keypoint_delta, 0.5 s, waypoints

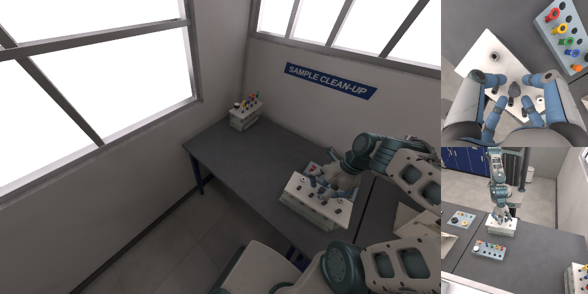R 415 560 258, 0 100 0, 78 0 -62, 48, tips 0 -34 157, 33 0 157, 0 34 157, -34 0 157. Base. Camera 733, 0 76 65, 100 0 0

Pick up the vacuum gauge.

R501483501497500503504500498t500499501i501500501m500502500r499500501 B500500500
